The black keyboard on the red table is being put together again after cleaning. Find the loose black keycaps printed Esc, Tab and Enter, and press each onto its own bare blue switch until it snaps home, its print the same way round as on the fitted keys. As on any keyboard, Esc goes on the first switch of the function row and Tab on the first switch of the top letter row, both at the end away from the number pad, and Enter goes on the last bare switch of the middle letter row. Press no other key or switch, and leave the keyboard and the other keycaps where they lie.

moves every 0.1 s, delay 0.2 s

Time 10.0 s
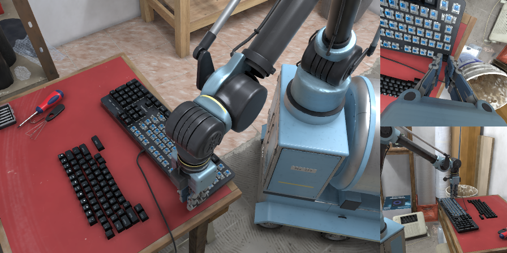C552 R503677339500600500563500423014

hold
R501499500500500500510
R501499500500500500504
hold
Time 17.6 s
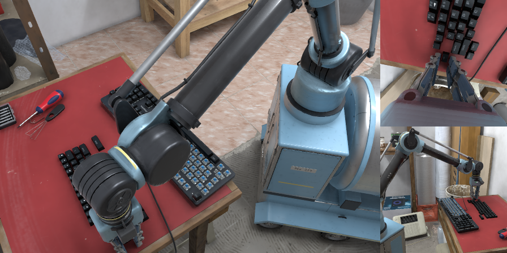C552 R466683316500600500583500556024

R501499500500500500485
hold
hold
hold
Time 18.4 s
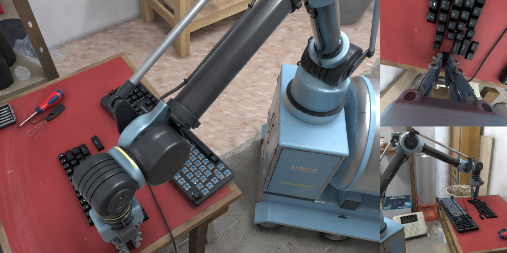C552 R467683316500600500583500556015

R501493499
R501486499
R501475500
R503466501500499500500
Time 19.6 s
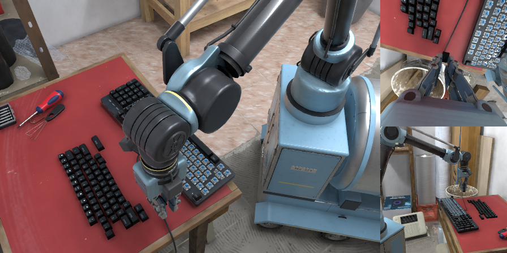C552 R493664332499600499579501561015

R544500526
R536499521500499500500
R525499515500499499500
R517500509
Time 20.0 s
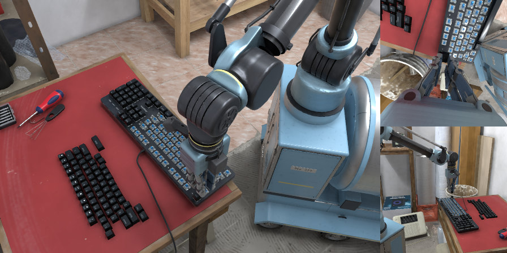C552 R511665344500600499578501563015

R508500504
hold
hold
hold
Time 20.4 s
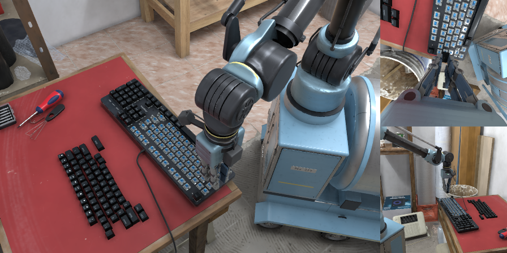C552 R515665346500600500577500564015

hold
hold
hold
hold
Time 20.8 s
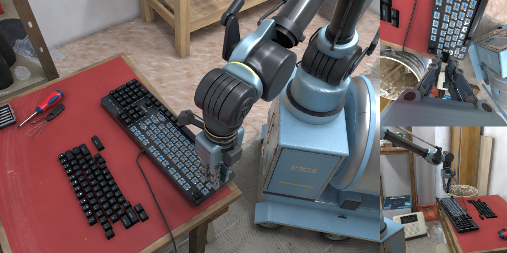C552 R515665346501600500577500564015

hold
hold
R502511500
R503522500
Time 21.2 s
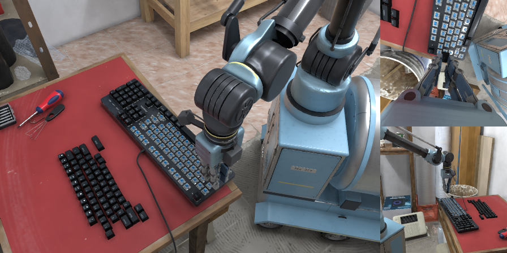C552 R515665346501600500577500564015

R502524500
R501519500
R501513500
R501508500
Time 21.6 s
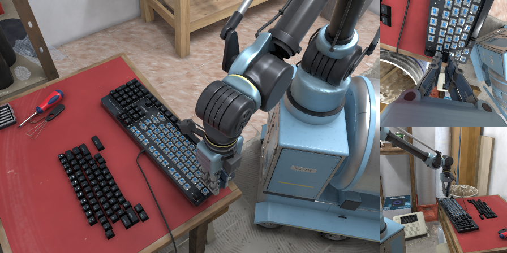C552 R516674346500600500577500564015

R501504499
R501503499
R501502500
R501502500
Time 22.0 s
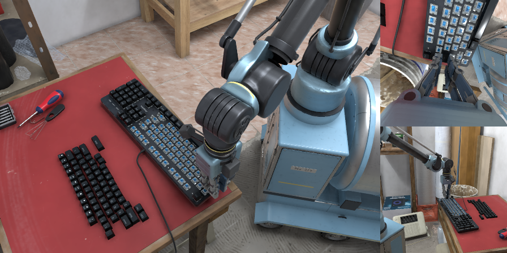C552 R516677346500600500577500564015

hold
hold
hold
R501500500
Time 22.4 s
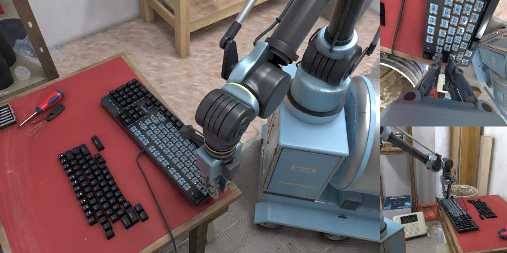C552 R516677346500600500577500564015

R501498500
R501497500
hold
hold
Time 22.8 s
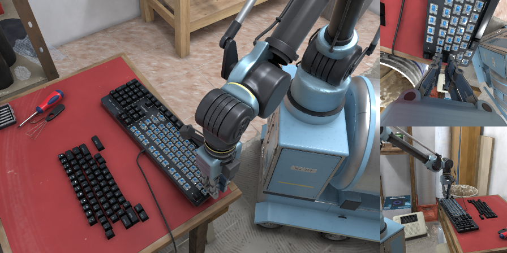C552 R516677346501600500577500564015

hold
R501499500500500501510
R501499500500500500505
hold
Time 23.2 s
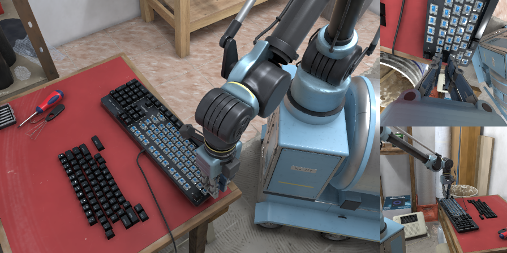C552 R516677346500600500577500564015

hold
hold
hold
hold
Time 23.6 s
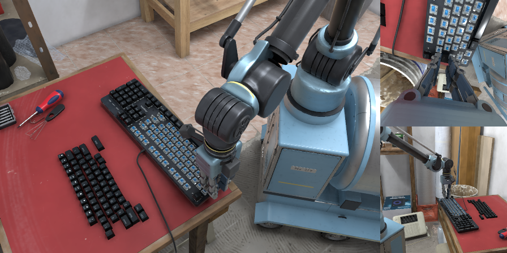C552 R516677346501600500577500564020

hold
R501500499
hold
hold
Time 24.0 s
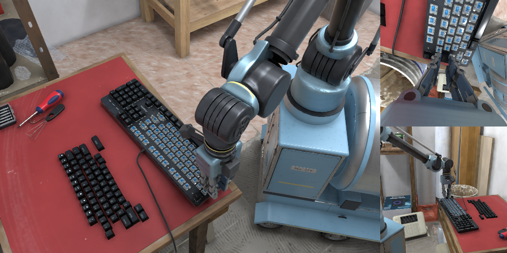C552 R516677346501600500577500564020

hold
hold
R502493500
R502488500
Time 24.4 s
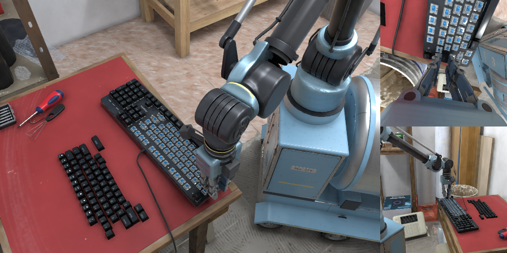C552 R516677346501600500577500564019

R502490500
hold
hold
R501499500500500501480
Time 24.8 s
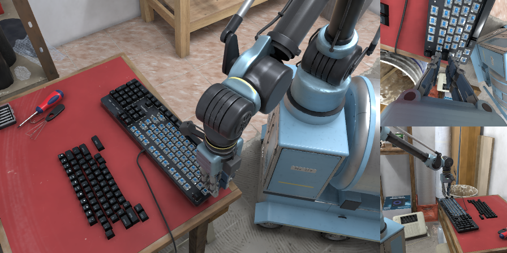C552 R516674346501600500577500564020

hold
hold
hold
R500500499
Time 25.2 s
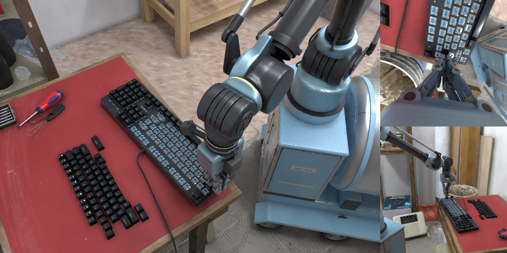C552 R516674346500600500577500564000

R500503499
R501506500
R501505500
R501503500
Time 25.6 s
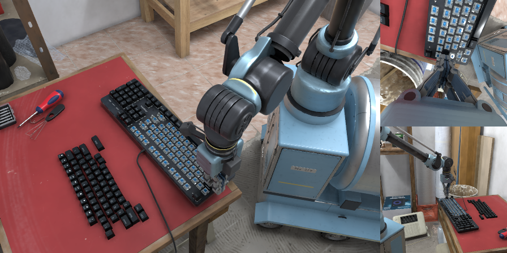C552 R516675346500600500577500564000

hold
R502500500
hold
R501499499
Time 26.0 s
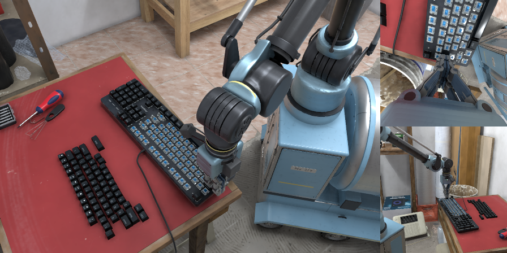C552 R516676346500600500577500564000

R499499499
R499499499
hold
R502499500
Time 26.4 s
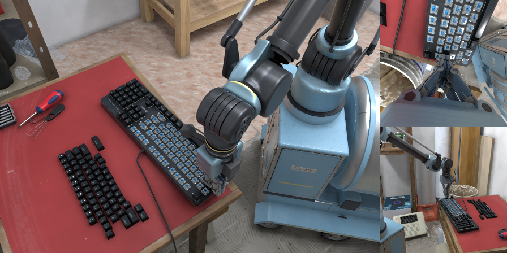C552 R516676346500600500577500564000

hold
hold
hold
hold
